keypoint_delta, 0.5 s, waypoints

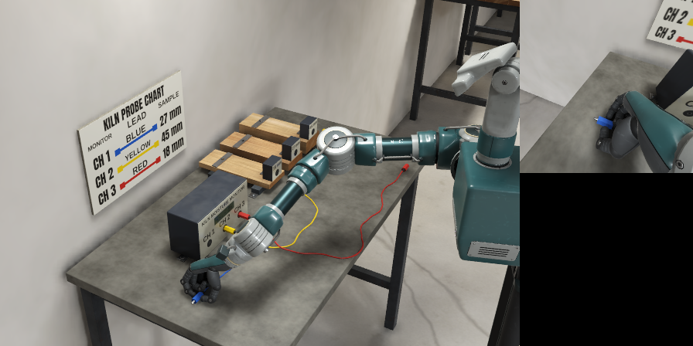R -159 1121 1170, -21 90 -38, -87 1 50, 7, tips 18 32 106, 18 63 107, 6 44 74, -10 40 66, -21 39 60. Base. Camera 1957, 0 54 84, 100 1 0

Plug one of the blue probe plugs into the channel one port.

R500504500495499503506499496t503523487i504479488m500500494r500500495l501501495 B500500500
